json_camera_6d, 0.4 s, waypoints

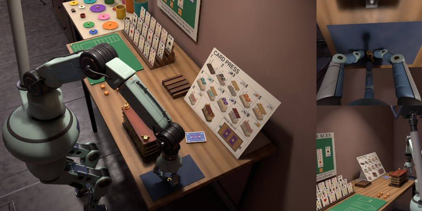R 41 280 1200, 0 71 71, 100 7 -7, 28, tips 0 -22 147, 19 11 147, -19 11 146. Base. Camera 1079, 0 -71 -71
{"arm": {"position": [0.041, 0.280, 1.200], "rotation": [0.096, -0.706, 0.702, 0.995, 0.071, -0.065], "gripper": 0.028, "thumb": [0.000, -0.022, 0.147], "index": [0.019, 0.011, 0.147], "middle": [-0.019, 0.011, 0.146]}, "base": [0.000, 0.000, 0.000]}

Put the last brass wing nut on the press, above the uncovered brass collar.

{"arm": {"position": [0.042, 0.290, 1.211], "rotation": [0.095, -0.705, 0.703, 0.995, 0.069, -0.066], "gripper": 0.028, "thumb": [0.000, -0.022, 0.146], "index": [0.019, 0.011, 0.147], "middle": [-0.019, 0.011, 0.146]}, "base": [0.000, 0.000, 0.000]}
